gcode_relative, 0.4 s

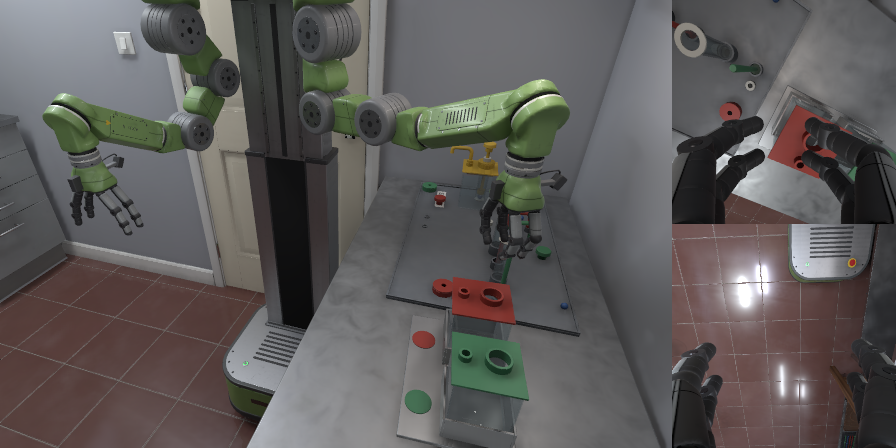R 373 -265 972, 0 0 -100, 0 100 0, 126, tips 18 -74 147, 18 74 147, -18 74 147, -18 -74 147. L 289 619 1026, 1 1 -100, 88 48 2, 39, tips 19 27 147, 18 -28 146, -18 -27 146, -18 27 146. Base. Camera 982 514 1454, -81 -27 -52, -31 95 -1

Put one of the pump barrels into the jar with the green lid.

T2 G91 G1 X-100.1 Y19.5 Z-15.6 A-0.5 B0.4 C13.3 S39.0
